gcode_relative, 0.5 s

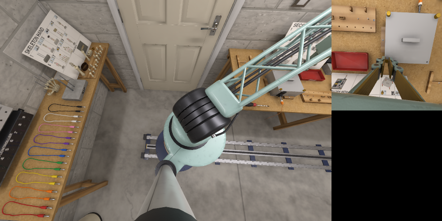R -252 -942 919, 0 0 -100, 81 59 0, 12. Base. Head -45 69. Camera 20 170 1627, 26 -26 -93, -71 -71 0

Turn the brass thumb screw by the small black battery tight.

G91 G1 X0.0 Y-0.2 Z-0.3 A0.0 B0.0 C-45.1 S0.3
